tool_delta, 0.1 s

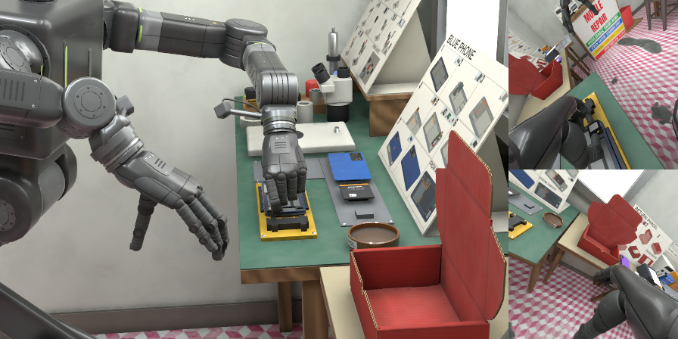R -125 461 972, 0 100 0, 99 0 -15, 96, tips 15 -12 123, 21 106 124, 4 106 125, -13 107 122, -28 104 102. L 13 565 1312, 0 100 0, -3 0 100, 11, tips 17 -28 107, 18 -64 108, 6 -44 65, -10 -41 57, -22 -41 52. Base. Camera 1329, -2 35 94, 100 5 0

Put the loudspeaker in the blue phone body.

R500500500 L500500501500500500489t500497498i501505498m500500500r500501501l501501501 B500500500
